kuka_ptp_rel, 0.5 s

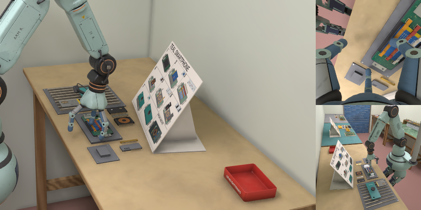R joints -8 19 125 2 37 7, 317 62 35, -18 2 -98, 98 -1 -18, 110, tips 0 -63 147, 55 30 146, -55 32 146. Torso joints 240. Base. Camera -189 -1517 907, 40 82 -42, 91 -41 7

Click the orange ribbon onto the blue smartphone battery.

PTP_REL {A1 -0.03, A2 -2.52, A3 0.02, A4 0.00, A5 2.46, A6 0.05}
GRIP(110.6)
SET_index({index_x -0.5, index_y 1.4, index_z -0.2})
